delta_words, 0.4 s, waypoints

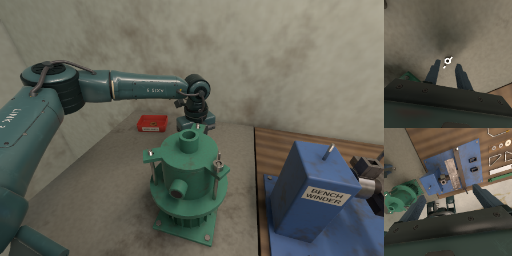R 329 37 206, 0 100 0, 93 0 -36, 110. L 13 372 427, 1 100 1, 90 -1 44, 36. Base. Head 21 34. Camera 419, 0 57 82, 100 0 0

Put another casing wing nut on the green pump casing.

R right 0 L right 1 down 37 ccw 2 B500500500
